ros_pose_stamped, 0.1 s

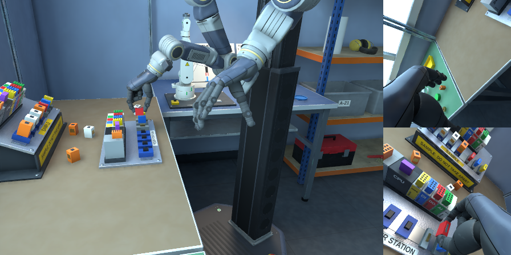R 346 -167 894, 0 -1 -100, 93 -37 1, 10, tips 15 30 124, 15 66 125, 7 44 63, -10 42 56, -22 41 51. L 341 280 1003, 15 36 -92, -92 38 0, 96, tips 15 12 123, 21 -106 124, 4 -106 125, -13 -107 122, -28 -104 102. Base. Camera 727 716 1244, -52 -75 -40, -83 56 3
right_pose: {position: {x: 0.3456, y: -0.1667, z: 0.8939}, orientation: {x: 0.828, y: 0.561, z: -0.001, w: 0.005}}
right_gripper: {position: 0.0101}
right_thumb: {thumb_x: 0.0148, thumb_y: 0.0302, thumb_z: 0.1238}
right_index: {index_x: 0.0148, index_y: 0.0664, index_z: 0.1248}
right_middle: {middle_x: 0.0066, middle_y: 0.0444, middle_z: 0.0631}
right_ring: {ring_x: -0.0096, ring_y: 0.0416, ring_z: 0.0565}
right_little: {little_x: -0.0217, little_y: 0.0412, little_z: 0.0510}
left_pose: {position: {x: 0.3408, y: 0.2801, z: 1.0032}, orientation: {x: -0.544, y: 0.815, z: 0.110, w: 0.166}}
left_gripper: {position: 0.0960}
left_thumb: {thumb_x: 0.0150, thumb_y: 0.0120, thumb_z: 0.1231}
left_index: {index_x: 0.0211, index_y: -0.1057, index_z: 0.1242}
left_middle: {middle_x: 0.0040, middle_y: -0.1062, middle_z: 0.1253}
left_ring: {ring_x: -0.0125, ring_y: -0.1069, ring_z: 0.1215}
left_little: {little_x: -0.0281, little_y: -0.1044, little_z: 0.1022}
base: {forward: 0.0000, left: 0.0000, turn_left: 0.000}

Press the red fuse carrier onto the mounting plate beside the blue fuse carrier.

right_pose: {position: {x: 0.3402, y: -0.1613, z: 0.8696}, orientation: {x: 0.828, y: 0.561, z: -0.002, w: 0.004}}
right_gripper: {position: 0.0000}
right_thumb: {thumb_x: 0.0191, thumb_y: 0.0636, thumb_z: 0.1093}
right_index: {index_x: 0.0214, index_y: 0.0334, index_z: 0.1098}
right_middle: {middle_x: 0.0066, middle_y: 0.0452, middle_z: 0.0622}
right_ring: {ring_x: -0.0106, ring_y: 0.0425, ring_z: 0.0556}
right_little: {little_x: -0.0216, little_y: 0.0421, little_z: 0.0511}
left_pose: {position: {x: 0.3409, y: 0.2800, z: 1.0034}, orientation: {x: -0.544, y: 0.815, z: 0.110, w: 0.166}}
